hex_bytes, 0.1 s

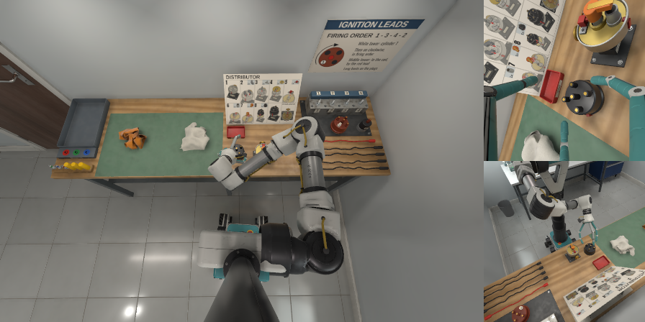R -30 1008 470, 21 71 67, -23 70 -67, 109, tips 0 -61 200, 52 30 200, -52 30 200. Base. Camera 1923, 0 93 36, 100 0 0

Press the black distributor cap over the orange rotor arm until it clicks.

800800800800800800605800800800800800800800800800800800800
